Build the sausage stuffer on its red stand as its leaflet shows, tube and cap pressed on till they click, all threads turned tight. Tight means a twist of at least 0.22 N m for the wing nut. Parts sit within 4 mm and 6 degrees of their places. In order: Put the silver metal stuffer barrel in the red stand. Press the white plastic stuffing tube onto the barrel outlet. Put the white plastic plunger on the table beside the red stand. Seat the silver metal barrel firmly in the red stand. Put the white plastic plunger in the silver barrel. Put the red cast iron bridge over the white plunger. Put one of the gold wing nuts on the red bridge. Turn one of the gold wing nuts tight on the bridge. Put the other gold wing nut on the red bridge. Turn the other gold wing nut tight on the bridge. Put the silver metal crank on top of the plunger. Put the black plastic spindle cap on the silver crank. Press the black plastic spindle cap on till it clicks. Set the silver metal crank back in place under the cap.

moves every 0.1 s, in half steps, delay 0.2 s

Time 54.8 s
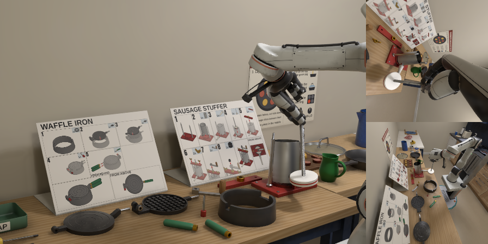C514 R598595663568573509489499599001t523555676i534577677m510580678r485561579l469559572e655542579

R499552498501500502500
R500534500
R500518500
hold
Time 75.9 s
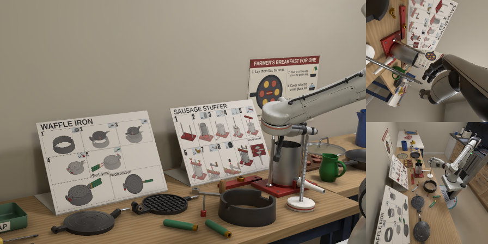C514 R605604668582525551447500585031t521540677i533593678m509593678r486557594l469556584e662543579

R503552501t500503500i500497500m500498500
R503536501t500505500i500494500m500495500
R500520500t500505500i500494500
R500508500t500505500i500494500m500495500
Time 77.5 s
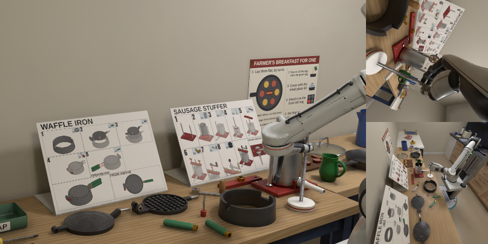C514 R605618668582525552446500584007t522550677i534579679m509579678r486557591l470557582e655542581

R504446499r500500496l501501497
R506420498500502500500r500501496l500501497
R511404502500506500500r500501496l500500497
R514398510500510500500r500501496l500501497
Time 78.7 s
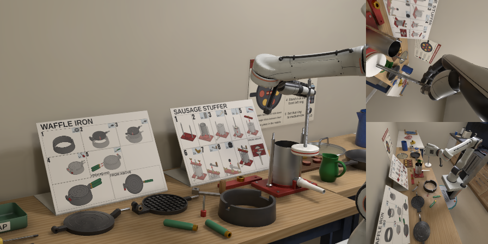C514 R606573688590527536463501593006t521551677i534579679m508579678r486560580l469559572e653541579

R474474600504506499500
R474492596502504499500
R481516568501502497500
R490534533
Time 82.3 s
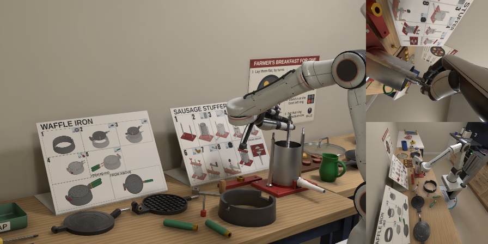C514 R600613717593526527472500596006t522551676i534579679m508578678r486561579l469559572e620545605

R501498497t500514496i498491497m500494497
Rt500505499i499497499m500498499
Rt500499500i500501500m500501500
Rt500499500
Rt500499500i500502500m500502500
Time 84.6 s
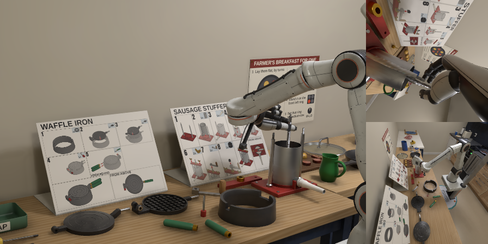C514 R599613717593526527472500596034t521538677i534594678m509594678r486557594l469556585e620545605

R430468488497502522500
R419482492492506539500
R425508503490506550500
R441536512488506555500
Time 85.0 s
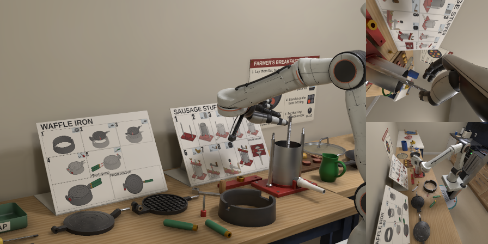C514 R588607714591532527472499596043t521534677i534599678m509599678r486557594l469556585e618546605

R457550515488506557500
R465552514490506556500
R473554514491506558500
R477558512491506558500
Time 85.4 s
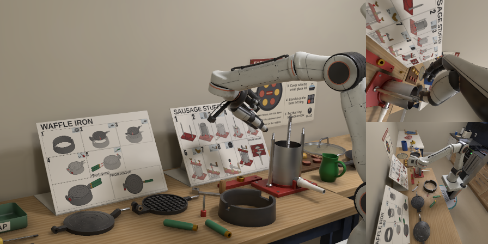C514 R573615716573566518478498597043t521534677i534599678m509599678r486557594l469556585e615547607

R482562510491506558500
R487568511491506558500
R491580510489506559500
R496588508490506556500
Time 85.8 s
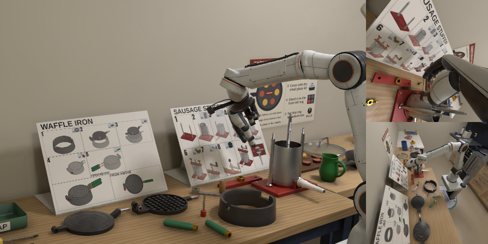C514 R565629718542590509483498599044t521534677i534599678m509599678r486557594l469556585e620546608

R502580506494506542500
R505562502497504527500
R504540499501502515500
R506522498
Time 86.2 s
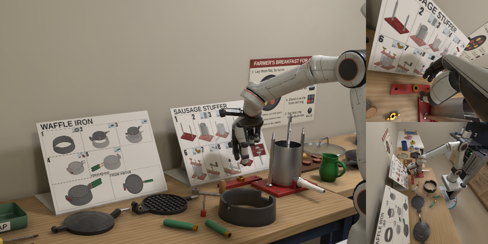C514 R561649720505600500488501599044t521534677i534599678m509599678r486557594l469556585e624545610

hold
R504502499
hold
hold
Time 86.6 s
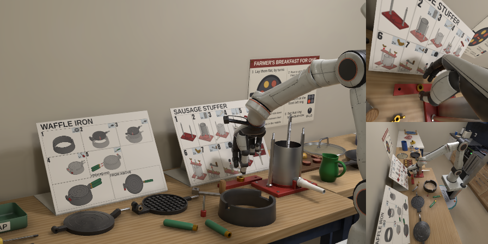C514 R561654720500600500488500599044t521534677i534599678m509599678r486557594l469556585e625545610

hold
R501510497
R502524499
R500538500
R502542499t500504500i500497500m500497500
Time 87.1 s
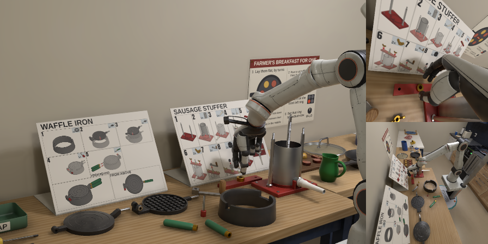C514 R561655720500600501489499599044t521534677i534599678m509599678r486557594l469556585e624545610

R502534499t500507500i500495500m500495500
R502518499i500495500m500495500
R502506499t500506500i500495500m500495500
Rt500505500i500495500m500495500
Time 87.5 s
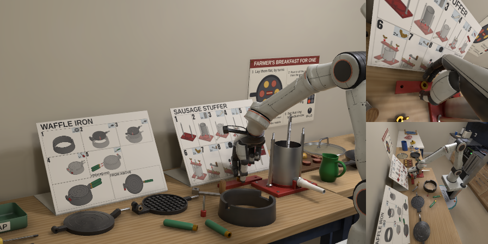C514 R561663720501600500488500599037t521537677i534596678m509596678r486557594l469556585e622547613

Rt500505500i500495500m500495500
Rt500499499i500495500m500495500
Ri500495500m500496500
Ri500495500m500496500
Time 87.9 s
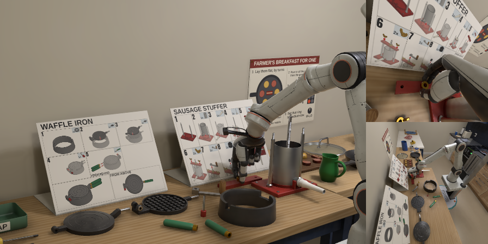C514 R561664720500600501488499599026t521543677i534590678m509590678r486557594l469556585e622547613

Ri500499500m500496501
Rm500496501
Rm500496500
Rt501508498i499494498m500497498r500500499l501500499
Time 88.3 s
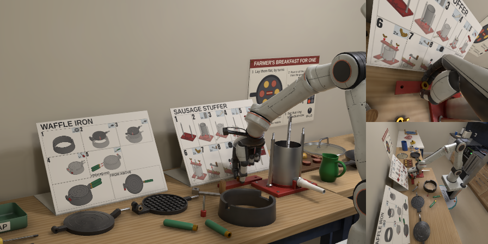C514 R561664720500600501488499599023t521541676i534586678m509585678r486557594l469556585e622547614

Rt502518496i498489497m500493496r500500496l501501496
R502502495t502524493i498486496m500490495
Rr500500496l501501496
R503490497m499489496r500500496l501501497
R503476497r500500496l501501497
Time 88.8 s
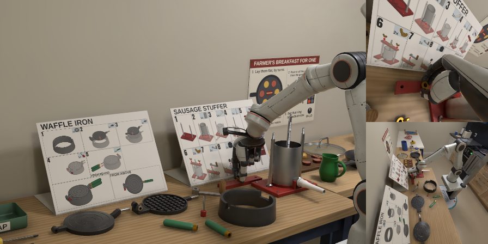C514 R561664720500600501488499599019t521544676i534584678m509584677r486557590l470556581e622547613

R503446503t502522493r500501496l500501497
R506416511r500501496l500500497
R513398519r499501496l500501497
R521394524
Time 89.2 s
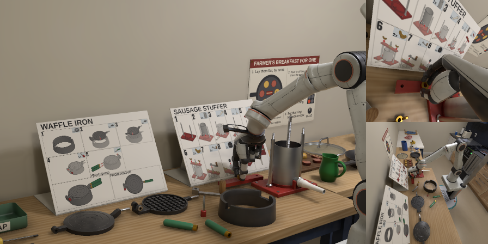C514 R561660720500600501489499599018t521544676i534583678m508583678r486558586l470558577e623546612

R528396526r499501497l500501497
R534398524
R540398518r500502498
R543400513
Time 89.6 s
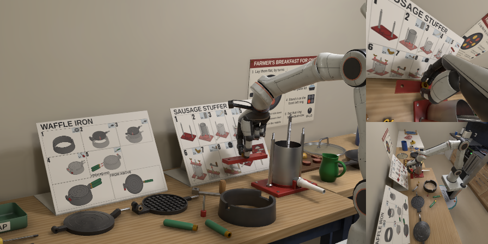C514 R565639725500600501489499599018t521544676i535583678m508583678r486559581l469559574e628544607

R547400507
R551406499
R555406494
R557410488
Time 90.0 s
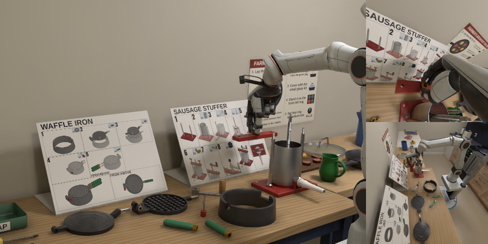C514 R575618728500600501489499599018t521544676i535583678m508583678r486560580l469559572e632543603

R559412481
R563416474
R568426464
R567440462
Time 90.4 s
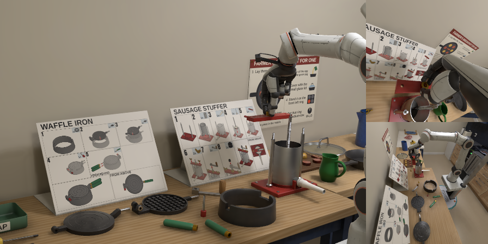C514 R587599726500600501489499599018t521544676i535583678m508584678r486560580l469559572e637541597

R552476467
R534512477
R517524488
R505512496
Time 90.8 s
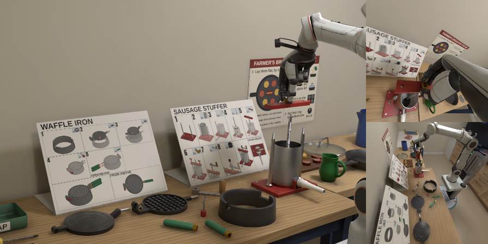C514 R600587718500600501489499599018t521544676i535583678m508583678r486560580l469559572e641540587

R499502498
hold
Ri497487495r500501499
R502496499
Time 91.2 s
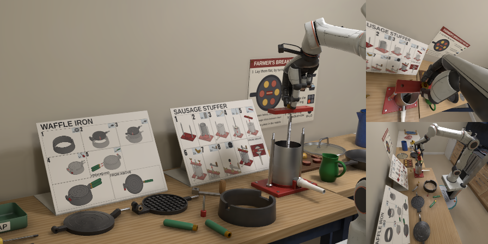C514 R602592717501600501489499599018t521544676i535583678m508584678r486560580l469559572e642540585

hold
hold
R501496497502498499500
R501498497502496499500
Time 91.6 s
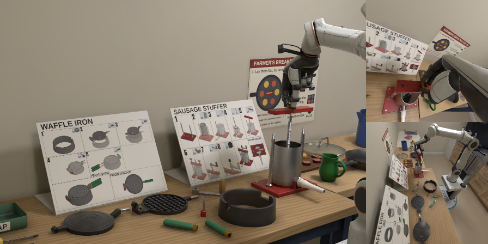C514 R602592717501600501489500599017t521544676i534583678m508583678r486561579l469559572e642540585

R501506497504494501500
R502516499504494501500
R504526499
R501530497
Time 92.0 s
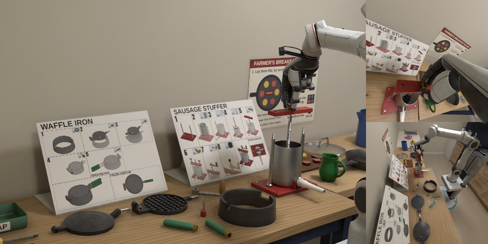C514 R602594717501600503486497599017t521544676i534583678m508583678r486561579l469559572e642540584

R501532497
R501532497
R502530499
R500526500
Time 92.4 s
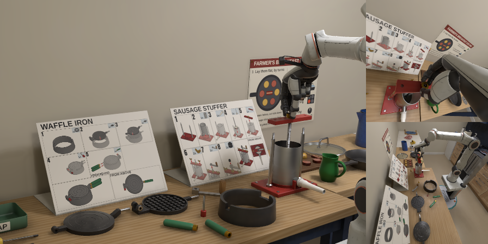C514 R602601717501600503485497599017t521544676i534583678m508583678r486561579l469559572e642540583

R499518498
R499508498
R501500497
hold
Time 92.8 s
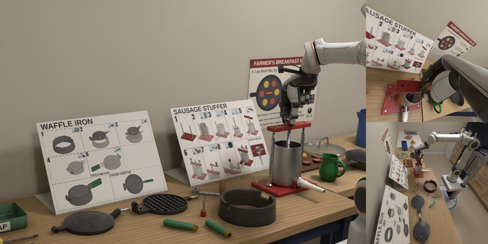C514 R602607717501600503485497599017t521544676i534583678m508583678r486561579l469559572e642540583

hold
hold
R502498499503500501500
R500500500
R501504497
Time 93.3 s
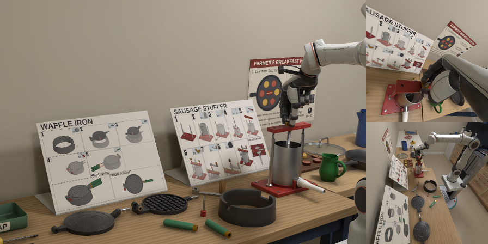C514 R602608717501600503485497599017t521544676i534583678m508583678r486561579l469559572e642540583

R501510497
R501518497502500499500
R500520500
R499518498
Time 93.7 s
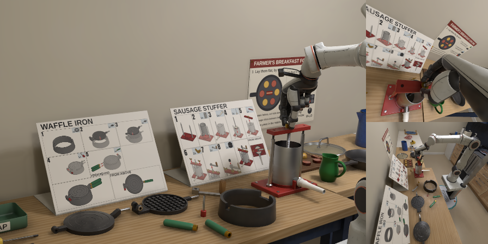C514 R602610717500600504485496599017t521544676i534583678m508583678r486561579l469559572e642540583

R501512497
hold
R502496499
hold
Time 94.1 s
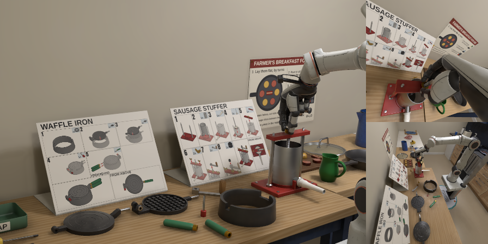C514 R602615717501600505485495599017t521544676i534583678m508583678r486561579l469559572e642540583

hold
R501500497t501511497i498493498m500495498
Rt501500500i500499500m500499500
Rt500499500i500501500m500501500
Rt500499500i500501500m500502500
Rt500498500i500502500
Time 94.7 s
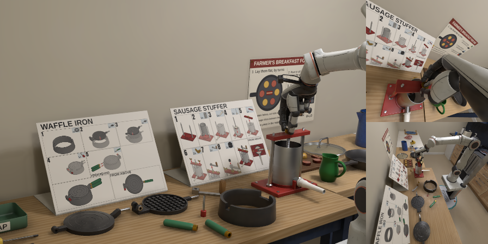C514 R602615717501600505485495599019t521543676i534584678m508584678r486561579l469559572e642540583

R500498500t500497500i500502500m500502500
Rt500492500i500512499m500512499r500498505l500498505
Rt500492500i499513499m500514499l500498504
Rt500496501i499509500m500509500r500498510l501498508
Rl501499505
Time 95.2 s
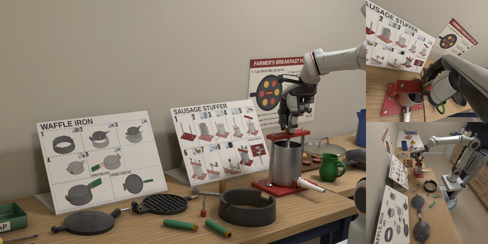C514 R602615717501600505485495599035t521536676i535593678m508593677r486559582l469558575e642540583

R501500497t500501500l500500504
Rt500501500m501499500r500500503l500500502
Rr500500503l500500502
Rl501500502
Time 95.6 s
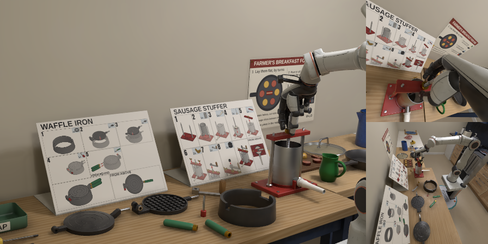C514 R602615717501600505485495599042t521534677i534598678m508599678r486558590l469556581e642540583

R500494500r500499502l501500502
R500486500
R502472499l500499501
R502456499
